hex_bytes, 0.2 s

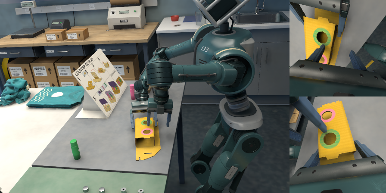R -72 757 1218, 1 71 -70, -100 0 -1, 103. L -5 720 1168, -16 99 3, 99 16 1, 79. Base. Camera 781, -4 44 90, 100 9 0

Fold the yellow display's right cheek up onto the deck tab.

8067FC78A8008008001107E07CF7F9800800800471800800800
